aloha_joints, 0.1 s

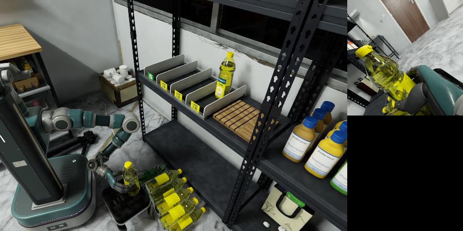R joints -9 79 -99 129 -139 105 128, -159 -438 311, -13 -96 -25, -99 14 0, 64, tips 17 9 125, 20 88 125, 4 89 125, -13 89 121, -27 85 110. Torso joints 138. Base. Camera -889 -469 1360, 74 -22 -64, -27 -96 1
[-0.150, 1.375, -1.730, 2.259, -2.431, 1.831, 2.236, 0.67, 0.017, 0.009, 0.125, 0.020, 0.088, 0.125, 0.004, 0.089, 0.125, -0.013, 0.089, 0.121, -0.027, 0.085, 0.110, 0.138, 0.000, 0.000, 0.000]

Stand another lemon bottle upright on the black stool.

[-0.149, 1.374, -1.729, 2.261, -2.433, 1.829, 2.237, 0.67, 0.015, 0.008, 0.125, 0.020, 0.089, 0.125, 0.003, 0.090, 0.125, -0.013, 0.091, 0.121, -0.027, 0.086, 0.110, 0.138, 0.000, 0.000, 0.000]
